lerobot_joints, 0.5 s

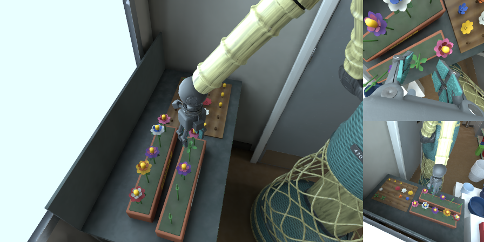R joints 147 -7 -7 114 17 -35 56, 677 -238 235, 1 -1 -100, -95 -30 0, 59. Torso joints 638. Base. Camera 808 222 912, -13 -62 -78, -97 22 -2
{"j1.pos": 147.1, "j2.pos": -7.4, "j3.pos": -7.2, "j4.pos": 114.0, "j5.pos": 17.2, "j6.pos": -34.5, "j7.pos": 56.1, "grip.pos": 53, "t1.pos": 638.0, "forward.pos": 0.0, "left.pos": 0.0, "turn_left.pos": 0.0}

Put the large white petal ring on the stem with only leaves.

{"j1.pos": 150.2, "j2.pos": 2.4, "j3.pos": -13.0, "j4.pos": 119.7, "j5.pos": 8.0, "j6.pos": -30.7, "j7.pos": 41.5, "grip.pos": 58, "t1.pos": 637.9, "forward.pos": 0.0, "left.pos": 0.0, "turn_left.pos": 0.0}
